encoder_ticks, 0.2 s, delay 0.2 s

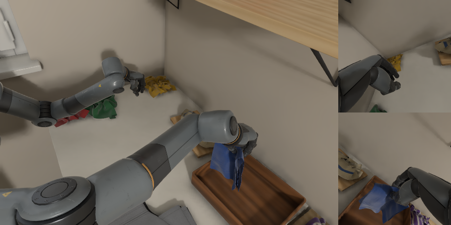R joints 95 54 -98 74 83 -36 37, 789 -183 205, 13 3 -99, 96 23 14, 0, tips 17 42 121, 24 57 124, 6 58 124, -13 53 121. L joints 25 22 -9 102 -9 -93 49, 630 330 124, 11 8 -99, -78 -61 -14, 10, tips 17 -33 124, 25 -60 125, 6 -60 125, -14 -61 121. Torso joints 587. Camera 405 -538 740, 31 70 -64, 92 -38 3
3127,2659,929,2889,2993,1640,2473,0,17,42,121,24,57,124,6,58,124,-13,53,121,2331,2298,1950,3207,1951,987,2602,10,17,-33,124,25,-60,125,6,-60,125,-14,-61,121,587

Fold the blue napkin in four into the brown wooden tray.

3165,2738,902,3008,2983,1620,2515,0,19,55,116,23,47,120,6,54,122,-13,53,121,2332,2298,1951,3208,1951,984,2601,11,17,-33,124,25,-61,125,6,-60,125,-14,-61,121,585
